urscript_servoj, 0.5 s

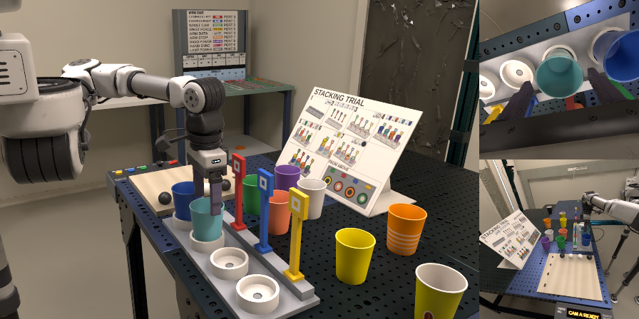R joints -75 98 80 143 78 89 116, 528 12 123, 0 0 -100, 7 100 0, 86. Torso joints 607. Base. Camera 214 -676 492, 47 81 -35, 87 -49 1
servoj([-1.3123, 1.7074, 1.4029, 2.5001, 1.3564, 1.5573, 2.0160])
rq_move(55)
set_torso([0.607])
set_base([0.000, 0.000, 0.0000])

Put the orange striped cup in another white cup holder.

servoj([-0.9998, 1.7935, 1.3731, 2.3402, 1.2706, 1.5579, 1.8456])
set_base([0.000, 0.000, 0.0004])
